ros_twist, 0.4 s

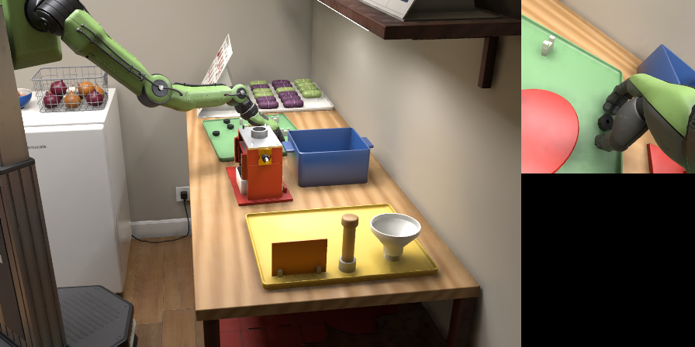R 598 -489 24, 0 0 -100, 66 -76 0, 44, tips 15 18 124, 24 76 125, 6 77 125, -10 40 66. Base. Camera -868 -1678 763, 70 58 -40, 64 -77 -1

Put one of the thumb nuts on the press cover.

twist: {linear: {x: 0.000, y: 0.000, z: 0.000}, angular: {x: 0.00, y: 0.00, z: 0.00}}
gripper: {position: 0.034}
thumb: {thumb_x: -0.001, thumb_y: 0.014, thumb_z: 0.000}
index: {index_x: 0.000, index_y: -0.013, index_z: 0.000}
middle: {middle_x: 0.000, middle_y: -0.012, middle_z: -0.001}
ring: {ring_x: 0.000, ring_y: 0.000, ring_z: 0.000}
cmd_vel: {linear: {x: 0.000, y: 0.000}, angular: {z: 0.000}}
